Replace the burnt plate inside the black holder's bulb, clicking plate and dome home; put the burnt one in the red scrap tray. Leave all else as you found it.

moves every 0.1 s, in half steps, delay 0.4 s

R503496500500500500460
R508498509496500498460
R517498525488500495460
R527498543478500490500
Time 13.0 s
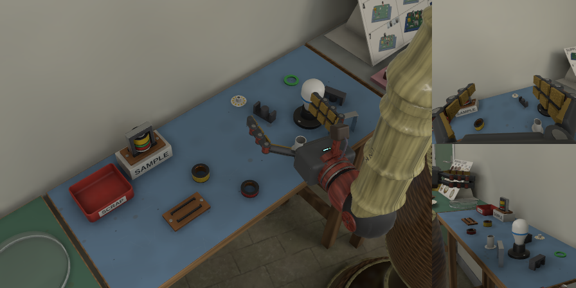C551 R526672412459507591591509541132e568563354

R534500556471502486460
R538500560467502484460
R538500560467502484500
R538500560467500484500
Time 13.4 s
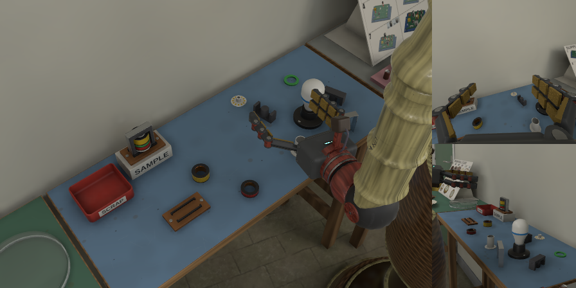C551 R529673416459516590591509540122e572557360

R538500560466500482500
R539498562466502482500
R539498562467502484500
R538498560468502483500e580466542
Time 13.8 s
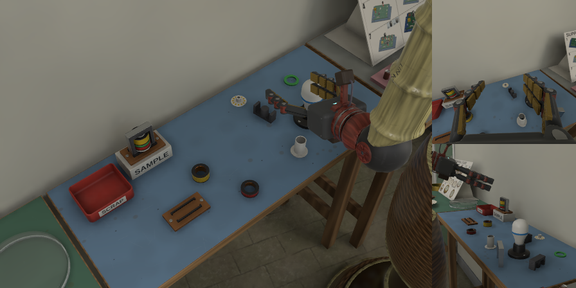C551 R536674430463542583592507537086e587543376

R539498559468502483500e570474531
R539498559467502484500
R538500560467502484500
R535502557470502484500e510486529
